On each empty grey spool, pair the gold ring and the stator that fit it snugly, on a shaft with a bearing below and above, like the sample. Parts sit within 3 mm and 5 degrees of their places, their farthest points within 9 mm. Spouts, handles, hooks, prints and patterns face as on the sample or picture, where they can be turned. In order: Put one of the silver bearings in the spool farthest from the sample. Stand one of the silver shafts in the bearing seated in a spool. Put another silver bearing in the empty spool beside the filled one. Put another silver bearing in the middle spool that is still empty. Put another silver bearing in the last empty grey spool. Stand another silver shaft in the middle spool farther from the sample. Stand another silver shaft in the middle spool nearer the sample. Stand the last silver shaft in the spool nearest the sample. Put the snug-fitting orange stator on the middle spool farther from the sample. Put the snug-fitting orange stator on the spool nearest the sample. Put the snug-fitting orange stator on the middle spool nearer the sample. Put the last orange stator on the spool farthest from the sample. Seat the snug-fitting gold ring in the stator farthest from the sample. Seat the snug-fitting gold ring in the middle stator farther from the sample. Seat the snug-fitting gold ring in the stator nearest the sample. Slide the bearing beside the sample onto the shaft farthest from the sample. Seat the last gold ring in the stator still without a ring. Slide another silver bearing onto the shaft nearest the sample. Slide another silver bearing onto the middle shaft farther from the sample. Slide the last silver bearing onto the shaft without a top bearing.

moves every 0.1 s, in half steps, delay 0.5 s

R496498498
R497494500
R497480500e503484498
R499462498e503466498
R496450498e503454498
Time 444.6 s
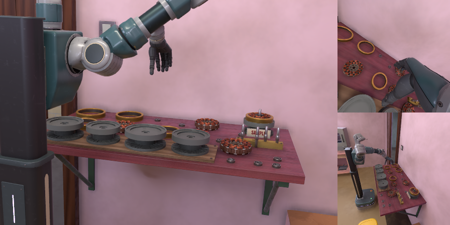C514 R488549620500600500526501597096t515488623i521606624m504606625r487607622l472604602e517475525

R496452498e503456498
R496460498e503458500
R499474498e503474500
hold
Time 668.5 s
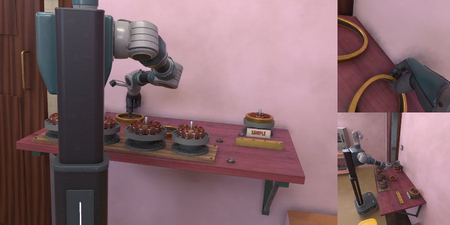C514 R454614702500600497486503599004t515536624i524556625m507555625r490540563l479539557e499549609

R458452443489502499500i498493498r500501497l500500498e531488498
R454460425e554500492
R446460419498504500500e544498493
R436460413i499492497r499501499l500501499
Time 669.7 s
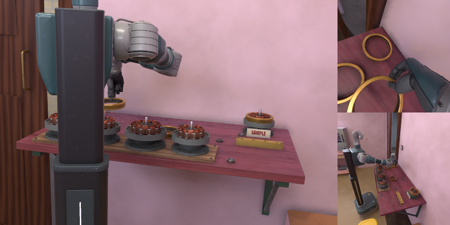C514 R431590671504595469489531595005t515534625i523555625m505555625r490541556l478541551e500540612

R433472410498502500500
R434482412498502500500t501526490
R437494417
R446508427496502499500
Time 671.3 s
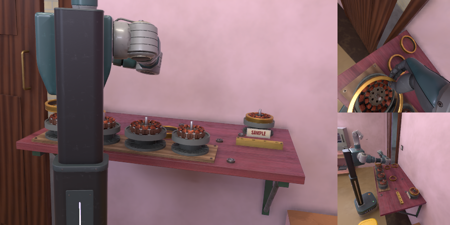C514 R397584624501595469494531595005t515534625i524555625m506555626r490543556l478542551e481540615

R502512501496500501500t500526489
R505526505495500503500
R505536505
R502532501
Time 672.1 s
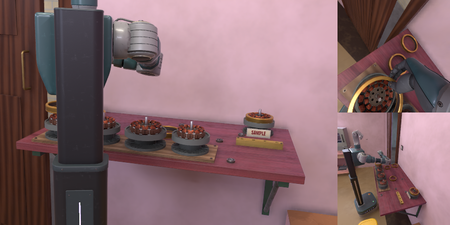C514 R398588625500594467494533594005t514535625i524555625m506555626r490543556l478542551e483542614

Rt500499500i500501500
Rt500499499i500502500m500502499
Rt500499500i500502500m500503500
Rt500496499i500506500m500507500r500499501l500499501
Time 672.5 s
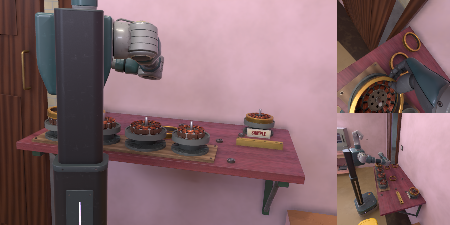C514 R398593625500594467494533594006t514535625i524555625m506556626r490543556l478542551e483545613

R500500498t501498499r500499502
Rt501499499r500498506l501498505
Rt501501500m500501500r500499504l501499503
Rt500502500r500497505l501499506
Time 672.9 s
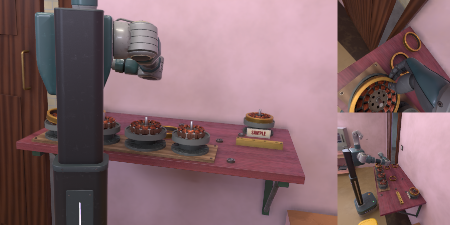C514 R398593625500594467494533594011t514531625i524557625m506557625r490543556l478542551e483544613

Rr500498503l500499504
Rt500501500r500499503l500499504
Rr500500502l500500502
hold
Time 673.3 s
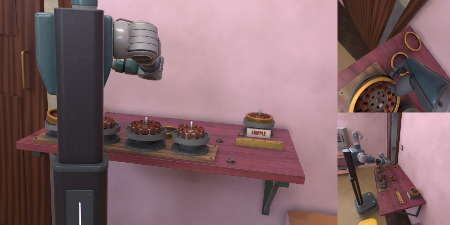C514 R398593625500594466494534594019t515529624i524562625m506563626r490541560l478540554e483544613

R497496497r500501501
R494480493r500501501
R488464485r500501501
R472462462
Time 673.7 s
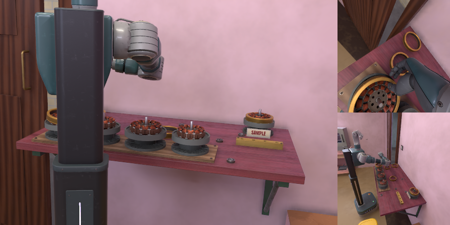C514 R398593625500594466494534594018t515530624i524562625m506563626r490539564l478539559e483544613

R456474443
R454488440
R460498448e458500498
R472504464
R481504476
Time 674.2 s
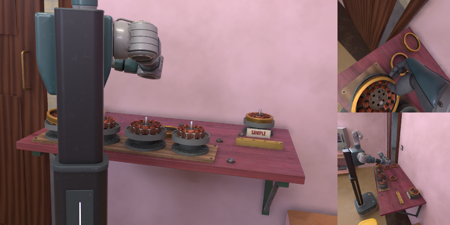C514 R397588623500594466494534594017t515530624i524562625m506563626r490540565l478539559e480543614

R491508488
R495512495
R498514499
R498514499i500502501
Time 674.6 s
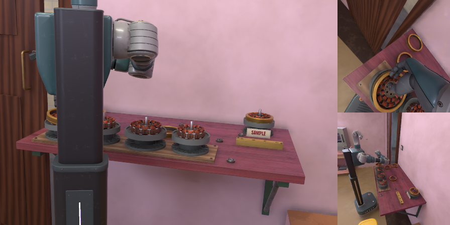C514 R388586612500594467494533594017t515530624i524562625m506563626r490540566l478539559e472543613

R497518497
R497520497i501506503
R497514497
Ri501505502
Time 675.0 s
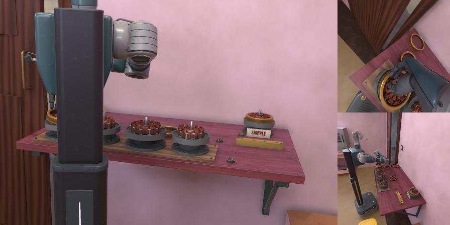C514 R386588610500594467494533594016t515530624i523560624m506563626r490540566l478539559e470544613

Ri500501500
Ri500499499
hold
hold
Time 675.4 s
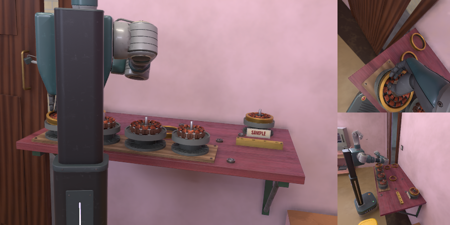C514 R386590610500594466494533594017t515530624i523561625m506563626r490540566l478539559e470545612

hold
hold
hold
R500502500
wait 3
R508480500502500500500
R524462504t500497500i500503500m500503500
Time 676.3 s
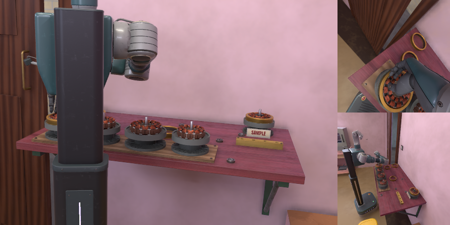C514 R386591610500594466494534594017t515530624i524563625m506563626r490540566l478539559e470545612

R553458515506502500500i500504500m500504500e552460516
R581468525508502500500t500497500e583450516
R599484530508502500500e601462507
R605502531508502500500e608486493
R605514531508504498500e607498483
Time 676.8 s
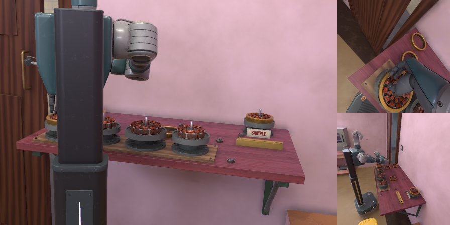C514 R387589611500594467494533594018t515530624i524563625m506563626r490540566l478539559e472544613

R605518531508502498500e607498475
R603522531510502498500e605500467
R603524531510502499500
R603522531508502500500
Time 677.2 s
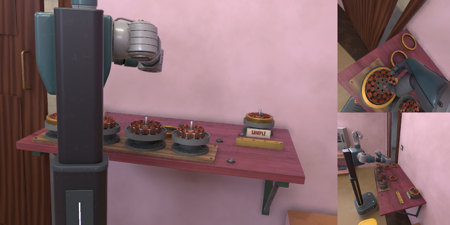C514 R404584616500596472495528596024t515527624i524567625m506567626r490540566l478539559e491537615

R605522531508502500500
R603522531510502499500
R603522531510504498500
R603520531510504498500
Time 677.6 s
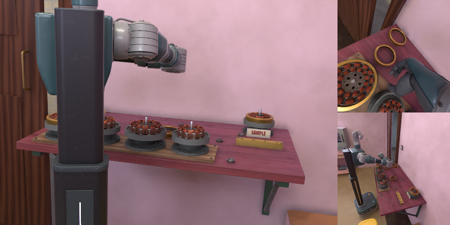C514 R426588624500598478497522598025t515527624i524567625m506567626r490540566l478539559e513537608

R603520531510502499500
R603520531510502499500
R605522531510502499500
R603522531508502500500
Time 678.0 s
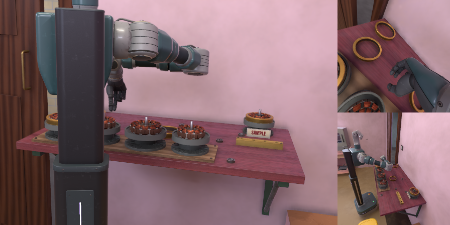C514 R447592631499599484498516599025t515527624i524567625m506567626r490540566l478539559e532536596

R603522531510502499500e544478439
R598520528510504499500e536476447
R593520526508502498500
R576520522506502499500
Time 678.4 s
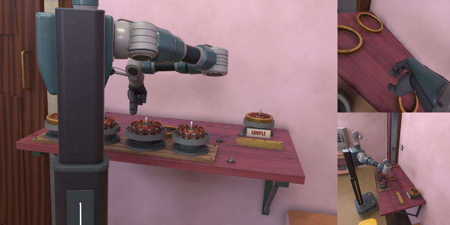C514 R469597638499600491500509600025t515527624i524567625m506567626r490540566l478539559e546533582

R558524516506502499500
R536520511
R520516505
R509506502502500500500
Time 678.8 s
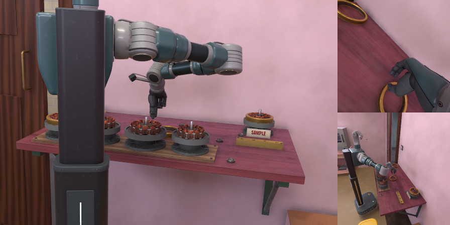C514 R490602645499600497502503600025t515527624i524567625m506567626r490540566l478539559e554529571

R501502498
hold
hold
hold
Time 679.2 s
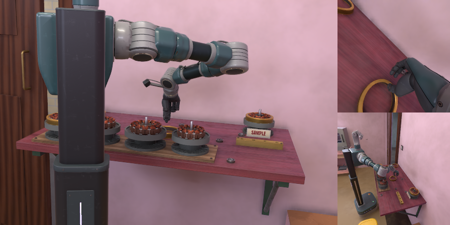C514 R501606649500600500503500600025t515527624i524567625m506567626r490540566l478539559e555529568

hold
R497518495500500502500
R494536491
R494540493
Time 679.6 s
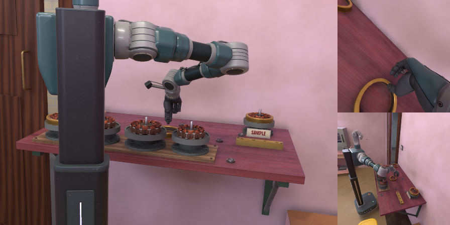C514 R501607649500600500503500600025t515527624i524567625m506567626r490540566l478539559e555529568

R495530497t500504500i500497500m500496500
R498520499t500506500i500495500m500494500
R497510497i500495500
Rt500505500i500495500m500494500
Rt500504500i500495500m500494500
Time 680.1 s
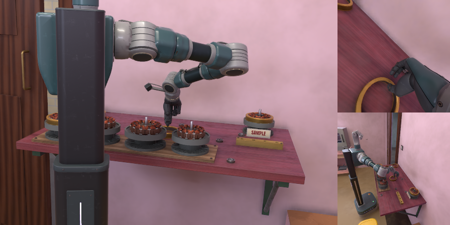C514 R501612648499600500503500600025t515527624i524567625m506567626r490540566l478539559e554531568

Rt500504500i500495500m500494500
Rt500504500i500494500m500494500
R500500498t500499500i500494500m500499499
Rt500502499i499498499m500497498
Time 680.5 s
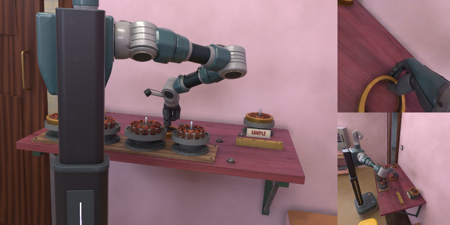C514 R501615648499600500503500600014t515532624i524562625m506561626r490540566l478539559e554532569

Rt501509497i499497498m500495497r500500499
Rt502517494i498494497m500492496r500500497l500500497
Rt502521493i498491497m499490496l501500497
Rt502519493r500500497
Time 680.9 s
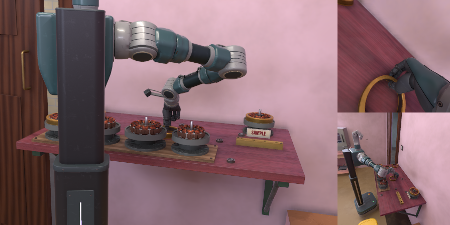C514 R501615648499600500503500600006t515535625i524556626m506556627r490540566l478539559e554532569

R498492499496500499500r500500497l501501498
R498482500487500499500l501500498
R497468503478500502500m500490495r500500497l500500498
R497456505469500502500r500500497l500500498
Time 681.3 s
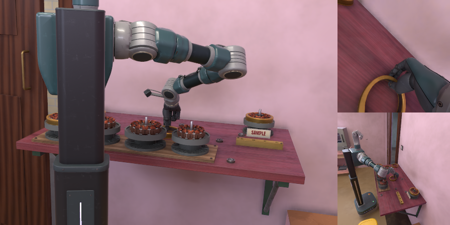C514 R501616648499600500503500600005t515536624i524556625m507556625r490540564l478540558e554532569

R492444502465498501500
R485436498463496501500i498494497m499492496r500501498l500501498e486478533
R470422489471496501500e490474525
R453410477484496502500
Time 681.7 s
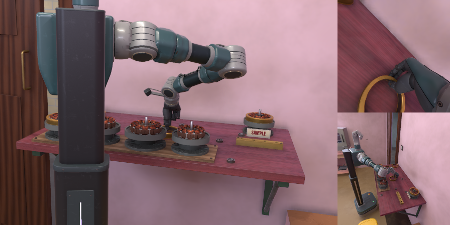C514 R501614648499600494503506600004t515536624i524555626m506555626r490540561l479540555e553531571

R435408463494494501500i499494498r499501499l500501499
R425418455498492500500
R413438452500490498500
R402458449498488499500t501521492r500501499l500500499
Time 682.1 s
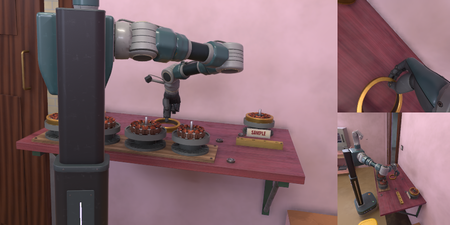C514 R499603647499596471501529596005t515534625i523554625m507555625r491541558l479541553e551527576

R395474444498488500500e470502543
R392480443498488500500e465502548
R394482441498488500500e452502556
R392482441498490500500e447508559
